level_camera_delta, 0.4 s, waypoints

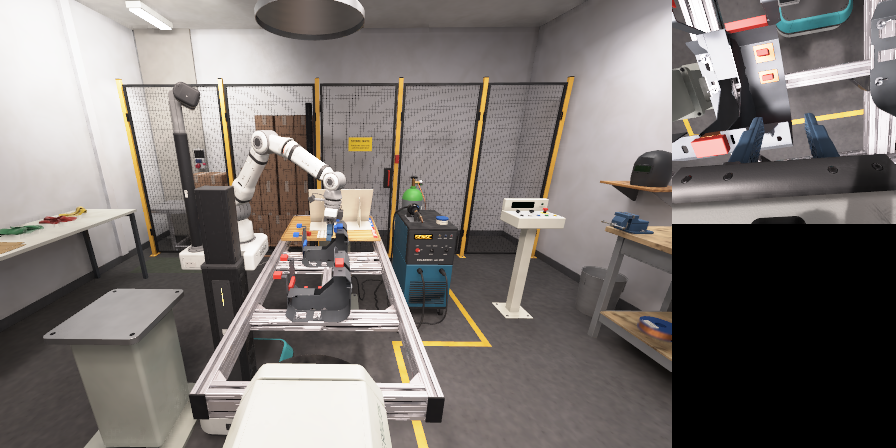R -27 385 1080, -9 100 -1, 10 2 99, 46. Base. Camera 638, 0 30 96, 100 0 0

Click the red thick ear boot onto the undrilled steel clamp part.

R470507650500514497500 B500500500
